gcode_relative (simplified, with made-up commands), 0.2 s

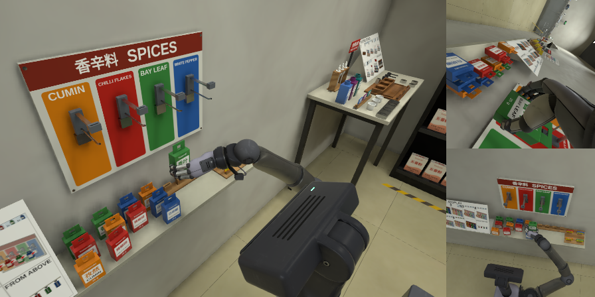R 508 -102 1017, 91 6 -42, -6 100 1, 54, tips 13 5 105, 18 71 106, 3 72 105, -11 71 102. Base. Camera 32 271 1522, 53 -61 -58, -73 -68 4

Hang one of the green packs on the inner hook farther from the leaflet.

G91 G1 X7.4 Y-21.5 Z37.0 A0.0 B0.1 C-1.8 S39.3
